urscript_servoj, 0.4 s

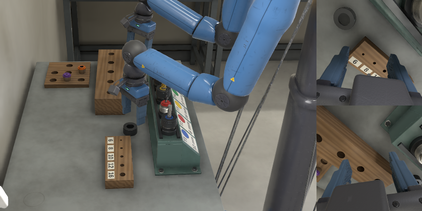R joints 20 2 111 0 -106 101, 438 -345 188, 11 -3 -99, -85 51 -11, 67. L joints -32 8 92 0 -100 -107, 424 -3 122, 1 -1 -100, -65 76 -1, 67. Torso joints 837. Base. Camera 322 1204 947, 2 -84 -54, -100 -4 4
servoj([0.3515, 0.0289, 1.9457, 0.0071, -1.8578, 1.7642]) # right
rq_move(74) # right
servoj([-0.5656, 0.1367, 1.6098, 0.0027, -1.7371, -1.8668]) # left
rq_move(73) # left
set_torso([0.837])
set_base([0.000, 0.000, 0.0000])

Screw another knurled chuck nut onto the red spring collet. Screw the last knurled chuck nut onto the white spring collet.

servoj([0.4999, 0.1713, 1.6373, 0.0011, -1.7816, 1.3374]) # right
servoj([-0.6386, 0.2351, 1.3773, 0.0010, -1.5949, -1.5042]) # left
set_base([0.000, 0.000, -0.0001])
